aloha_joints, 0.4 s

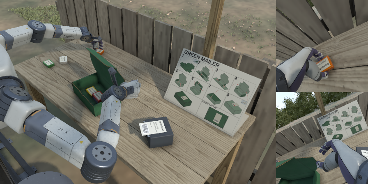R joints 52 64 -67 120 26 -35 121, 573 -155 197, 31 79 -53, 93 -37 0, 32, tips 15 23 125, 23 70 125, 6 70 125, -10 40 66, -21 38 59. L joints 77 34 -108 32 73 -33 49, 762 480 20, 8 4 -100, -87 -49 -9, 44, tips 15 -16 124, 23 -76 126, 6 -75 125, -10 -40 60, -21 -39 54. Torso joints 698. Base. Camera 28 -958 956, 46 61 -64, 80 -61 -1
[1.339, 0.593, -1.889, 0.566, 1.275, -0.570, 0.856, 0.46, 0.015, -0.016, 0.124, 0.023, -0.076, 0.126, 0.006, -0.075, 0.125, -0.010, -0.040, 0.060, -0.021, -0.039, 0.054, 0.916, 1.118, -1.163, 2.101, 0.455, -0.607, 2.107, 0.33, 0.015, 0.023, 0.125, 0.023, 0.070, 0.125, 0.006, 0.070, 0.125, -0.010, 0.040, 0.066, -0.021, 0.038, 0.059, 0.698, 0.000, 0.000, 0.000]

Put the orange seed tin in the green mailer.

[1.511, 0.762, -1.968, 0.923, 1.167, -0.658, 0.993, 0.31, 0.016, -0.034, 0.121, 0.023, -0.066, 0.124, 0.006, -0.066, 0.123, -0.010, -0.041, 0.057, -0.021, -0.040, 0.052, 0.916, 1.119, -1.163, 2.103, 0.455, -0.607, 2.107, 0.33, 0.015, 0.023, 0.125, 0.023, 0.070, 0.125, 0.006, 0.071, 0.125, -0.010, 0.040, 0.067, -0.021, 0.039, 0.059, 0.698, 0.000, 0.000, 0.000]
